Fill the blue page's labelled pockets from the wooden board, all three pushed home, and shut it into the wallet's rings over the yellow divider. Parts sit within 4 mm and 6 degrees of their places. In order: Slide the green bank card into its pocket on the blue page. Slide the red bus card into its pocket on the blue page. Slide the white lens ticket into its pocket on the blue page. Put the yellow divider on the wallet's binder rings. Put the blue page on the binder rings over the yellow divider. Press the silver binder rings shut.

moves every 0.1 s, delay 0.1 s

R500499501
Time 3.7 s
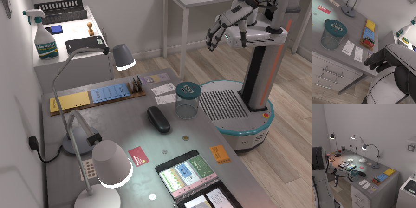C541 R586648525500600501401500484136t521485675i530648677m506649678r482650673l460647646e628525619

Ri499500500m500498500
Ri497500500m500473498r500485502l500497502
Ri494500500m501437479r501441491l502469509
Ri493500499m502422446r502416458l509424494
Rm503444439r503429424l511413455
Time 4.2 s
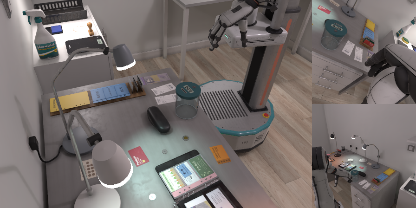C541 R586648525500600501401500484111t521484675i524647677m507585655r483590662l464610655e628525619

Rm502476456r501467433l506445432
Rm501495483r501494464l502484451
Rm500498491l501501481
Ri499501500m500500493r501500498l501501494
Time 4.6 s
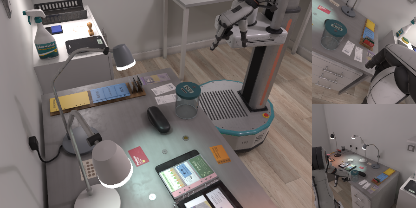C541 R586648525500600501401500484097t521484675i522643678m509562611r485557595l469554590e628525619

R494494500500498499500t500506501i499496500r501500499l501501495
R486485498501494498500t500511501i500490500l500501496
R476474495501489497500t500513501i500488500
R468466492501486497500t500513500i500489500
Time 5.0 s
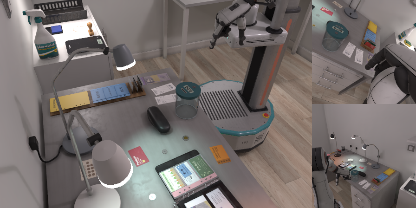C541 R580642524503600502403503476082t522495677i522633678m509562605r486557594l470555585e629525623

R463461491501484498500t500513500i500488500
R461459490501483499500t500513500i500488500
R461459490500483500500t500513500i500489500
R461459489499483501500t500512500i500488500
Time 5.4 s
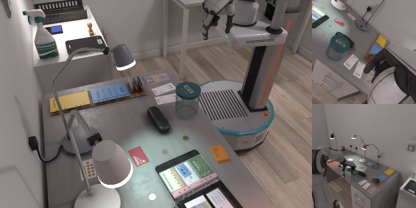C541 R564626519505600505412507453058t522511677i521619678m509562605r486557594l470555585e631525624

R461460490498483501500t500511500i500488500
R461462490498483502500t500510500i500488500
R461461490498483502500t500510500i500488500
R463462490497483502500t500509500i500488500
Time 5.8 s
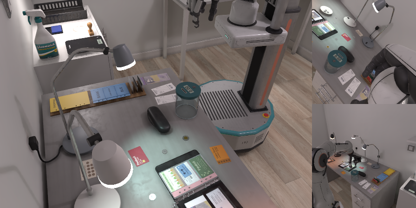C541 R547609514503600504427505432038t522524677i522604678m509562605r486557594l470555585e628525619

R467467492496484502500t500510500i500487500
R475475495497488502500t500510500i500487500
R485485497498493502500t500510500i500494500
Rt500510500i500495500
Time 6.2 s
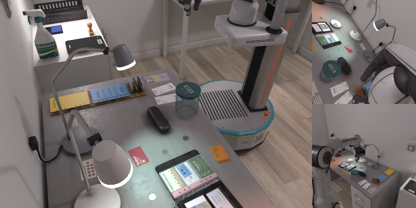C541 R534598510500600501441501419017t522537677i522590679m509562605r486557594l470555585e623525613

Rt500502500i500497499
R501499502499500500500t500505499i501490498m500500499r500500498l501500498
Rt500502500i500499500m500500501r500500499l501500500
Rt500504500
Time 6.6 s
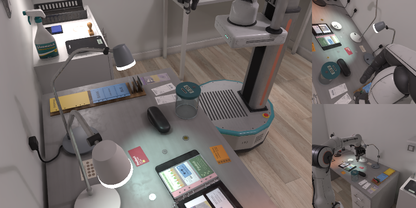C541 R535598511500600500441500419009t522542676i523583677m509562605r486557593l470555584e623525614

Rt499503501m500500501r500500501l500500501
Rt500505499i500496499m500500499r499500500l500500499
Rt500502500i500501500m500500499r500500501l500500499
R502499502l501500500
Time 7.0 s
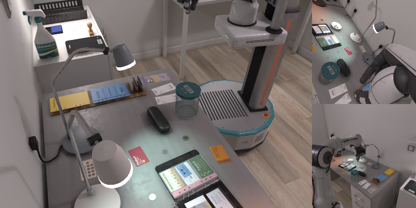C541 R535598511500600500441500419006t522546676i522585678m509562605r486557594l470555584e623525614

R502499503l500500501
hold
hold
R500499501
B503502500
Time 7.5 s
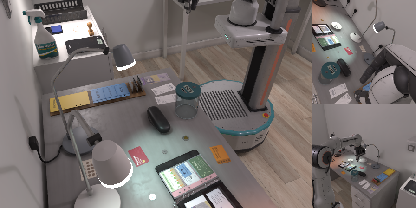C541 R535598511500600500441500419008t521546677i522587678m509562605r486557594l470555585e624525614

B512508500
B523517500
B534525500
B542531500
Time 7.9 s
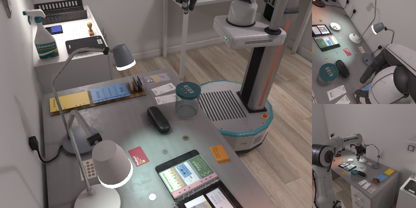C541 R529597506500600499441499419008t521546677i522587678m509562605r486557594l470555585e616525607

B547534499
B549535499
B548535500
B544532500
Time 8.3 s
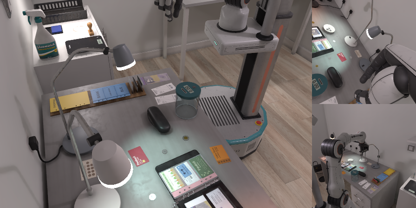C541 R511598488500600500441500419008t521546677i522587678m509562605r486557594l470555585e598525588

B537527500
B528521500
B518513500
B507505499
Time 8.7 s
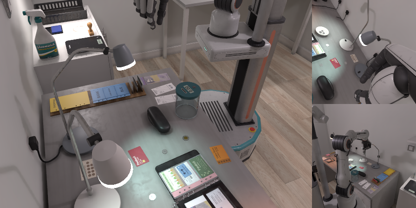C541 R498598474501600500441500419008t521546677i522587678m509562605r486557594l470555585e587525577

hold
hold
hold
hold
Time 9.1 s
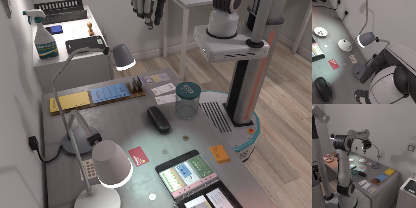C541 R498597475500600500441500419008t521546677i522587678m509562605r486557594l470555585e586525577

hold
hold
R500501503
R497510510497501497500
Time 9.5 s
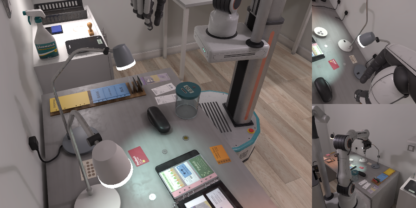C541 R497598475501600499441500419008t521546677i522587678m509562605r486557594l470555585e586525577

R494522519493502493500
R489536530489505490500
R485545536486507488500
R483550539485509487500
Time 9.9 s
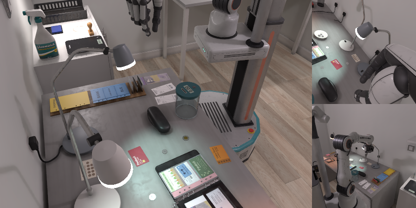C541 R494612484513598485436497423008t522546677i522587678m509562605r486557594l470555585e586525578

R483551539485511488500
R483549537485512489500
R483550537485513489500
R482551535485513490500
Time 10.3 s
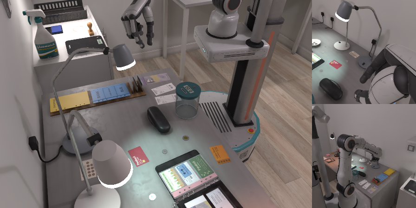C541 R487633499526588460423494437008t522546677i522587678m509562605r486557594l470555585e577526577

R482552534485513492500
R481552534485514493500
R482552533485514494500
R483551531485514495500
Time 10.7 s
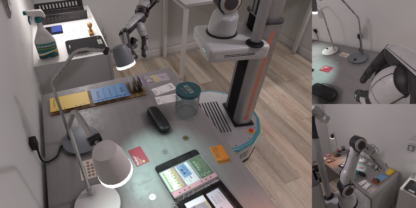C541 R479655513525573436411491455008t522546677i522587678m509562605r486557594l470555585e553533578

R483548529486514496500
R484547528487515497500
R485546527487515498500
R487541524488513499500
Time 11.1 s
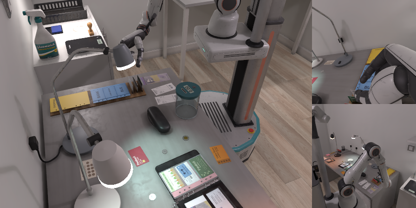C541 R471675524512556418403488477008t522546677i522587678m509562605r486557594l470555585e529550585

R489533520491510500500
R494520512495507500500
hold
R500500500
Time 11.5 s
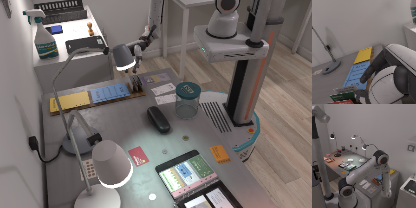C541 R468685530503548412401487489008t522546677i522587678m509562605r486557594l470555585e519562589

hold
hold
R501499499
hold
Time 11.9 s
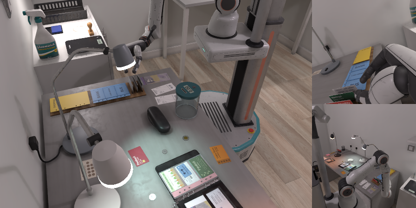C541 R467685530503548413401487489008t522546677i522587678m509562605r486557594l470555585e519561589

R502499498
hold
hold
hold
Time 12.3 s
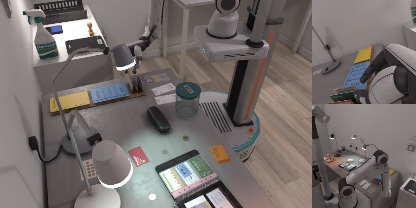C541 R468685529503549413401487489008t522546677i522587678m509562605r486557594l470555585e519561589

R501502499500498497500
R501506498501497493500
R501509498502496491500
R502509497503496491500
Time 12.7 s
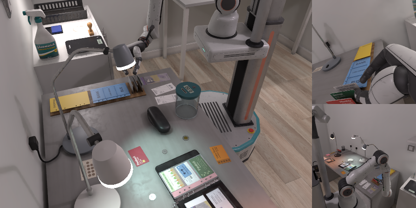C541 R468688528511549413401496485008t522546677i522587678m509562605r486557594l470555585e519562588

R504508493502496493500
R505505488501497495500
R506503485
R507501485501500500500
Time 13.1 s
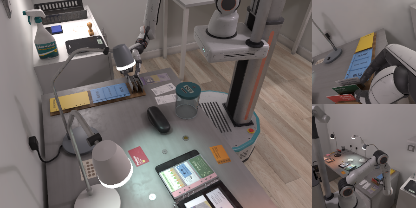C541 R470691524519549415402504481007t522546677i522587678m509562605r486557594l470555585e518562585

R505500491
Ri499500500
hold
Rt500503500i500497500
Rt500505500i501495500
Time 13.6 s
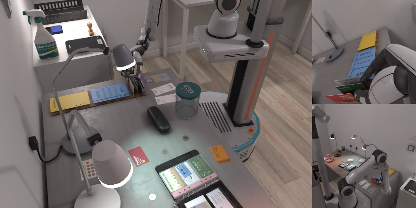C541 R471691521519550415402504481007t522546677i522587678m509562605r486557594l470555585e518562584

R501499500i501494500
Rt500505500i500499500
Rt500504500
Rt500504500
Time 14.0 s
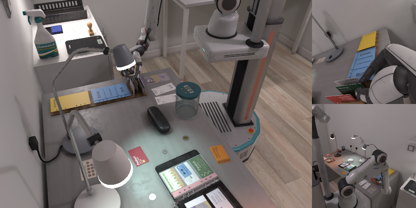C541 R471691521519550415402504481000t522552677i522584679m509562605r486557594l470555585e518562583

Rt500504500
Rt500504500
Rt500505500
Rt500502499i501495499r500500499l501500499
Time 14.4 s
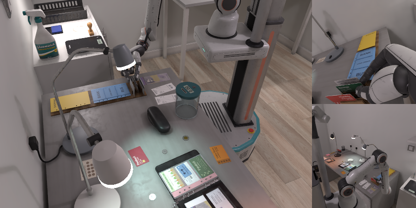C541 R471691521519550415402504481000t522556677i522585679m509562605r486557594l470555585e518562583

Rt500505497i501491497m500500496r500500496l501501497
Rt500508496i502488496m500499495l501501496
Rm500500495r500500496l501501496
Rm500500495r500500496l501501496
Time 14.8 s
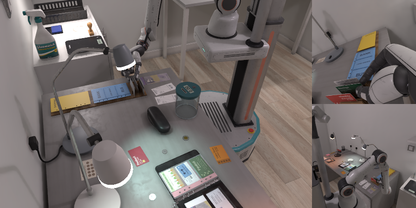C541 R471691521518550415402504481000t522556676i523580677m509562601r486557590l470556581e518562583

Ri501493498m500500496r500500496
Rm500500496r500500496l500500497
Rm500500496r499501496l500500497
Rm500500496r499501496l500501497
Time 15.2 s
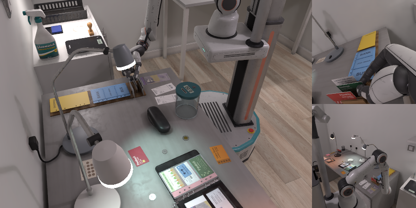C541 R471691521519550415402504481000t522559675i524577676m509562596r486557585l470557577e518562583

Rm500500496r500501496l500501497
Rm500500496r500501497l500501497
Rm500501496r500501497
Rr499502498l500501498
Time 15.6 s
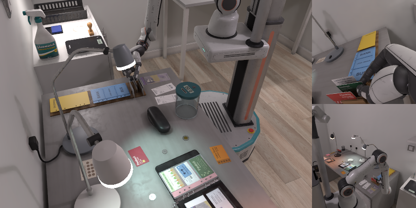C541 R471691521519550415402504481000t522559675i524577676m509563591r486558581l469558573e518562583

hold
R501499501
R500499502m500501499r500502499
hold
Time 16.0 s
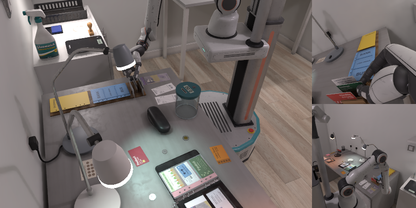C541 R471691522519550415402504481000t522559675i524577676m509563589r486560580l469559572e518562584

hold
hold
R498493509
R495488519
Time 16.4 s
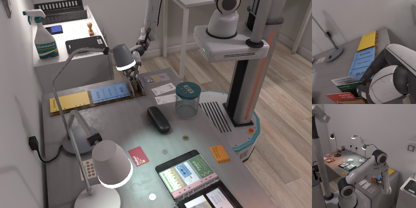C541 R471690523519550415402504481000t522559675i524577676m509564589r486561579l469559572e519561585

R491489529
R489494535
R488497538499500501500
R490500535499500503500
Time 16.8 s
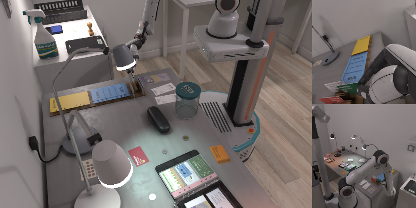C541 R465687539517549415402503481000t522559675i524577676m509564589r486561579l469559572e520561594

R496503522497500508500
R503503509495500513500
R507504503495500516500
R507504501495500516500
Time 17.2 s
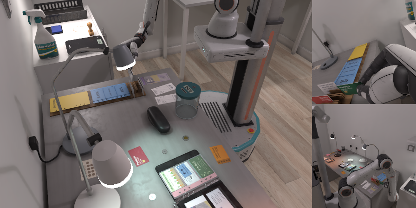C541 R465689543508547412403483481000t522559675i524577676m509564589r486561579l469559572e517567600

R505504501495500513500
R504502501495500510500
R503501501
R502500500
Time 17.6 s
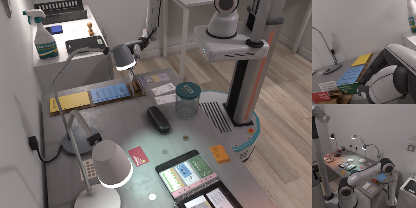C541 R466690544503544410406471483000t522559675i524577676m509564589r486561579l469559572e514574603

hold
hold
R502503495498499499500t501504499i500497499
R503506491t501502500i500498500
R503505492498499499500t501501500i500499500m500499501r500500501l501500501
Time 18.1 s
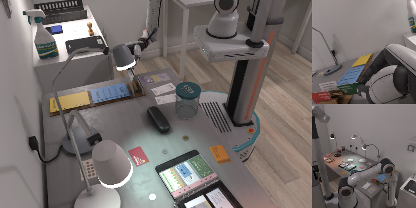C541 R467691542504542409406471482000t522559675i523577677m509564589r486561579l469559572e513576602

R503500495t501501500i500500499m500499503r500500502l501499502
R504496497i500499500m500499504r500499503l501499503
R505492497t500501500i500500501m500499504r500499503l501499503
R506489497t500500501m500499504r500499503l501499503
